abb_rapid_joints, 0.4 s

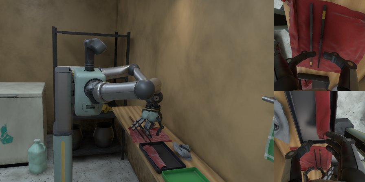R joints 118 60 -112 128 -84 12 -25, 413 -292 117, 0 0 -100, -100 -2 0, 34, tips 0 -27 145, 23 25 147, 0 25 147, -23 25 147. L joints 103 1 -109 93 -70 17 3, 450 -61 43, -8 -1 -100, 100 1 -8, 16, tips 0 18 129, 23 -102 129, 0 -16 131, -23 -103 129. Torso joints 710. Base. Camera -113 -1521 691, 30 93 -23, 95 -30 6
T_ROB_R: MoveAbsJ [118.5,60.3,-112.5,128.4,-83.6,12.3,-25.0], vmax, fine, tool0;
T_ROB_R: g_MoveTo 34.4;
T_ROB_R: Set_thumb [0.0,-27.0,145.2];
T_ROB_R: Set_index [23.0,25.4,146.8];
T_ROB_R: Set_middle [0.0,25.1,147.2];
T_ROB_R: Set_ring [-23.0,25.3,146.8];
T_ROB_L: MoveAbsJ [103.1,0.6,-108.9,93.0,-69.9,16.7,2.8], vmax, fine, tool0;
T_ROB_L: g_MoveTo 15.5;
T_ROB_L: Set_thumb [0.0,17.5,128.6];
T_ROB_L: Set_index [23.0,-102.5,128.9];
T_ROB_L: Set_middle [0.0,-15.7,130.7];
T_ROB_L: Set_ring [-23.0,-102.5,129.3];
Set_torso [710.4];
Set_base [0.0,0.0,0.0];

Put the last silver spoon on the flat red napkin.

T_ROB_R: g_MoveTo 34.6;
T_ROB_R: Set_thumb [0.0,-26.8,145.2];
T_ROB_R: Set_index [23.0,25.1,146.7];
T_ROB_R: Set_middle [0.0,25.2,147.2];
T_ROB_R: Set_ring [-23.0,25.4,146.7];
T_ROB_L: MoveAbsJ [104.3,5.0,-109.5,95.0,-70.3,17.3,-0.5], vmax, fine, tool0;
T_ROB_L: g_MoveTo 15.8;
T_ROB_L: Set_thumb [0.0,17.7,128.6];
T_ROB_L: Set_index [23.0,-102.6,128.8];
T_ROB_L: Set_middle [0.0,-15.2,130.6];
T_ROB_L: Set_ring [-23.0,-102.1,129.8];
Set_base [0.0,0.2,0.0];
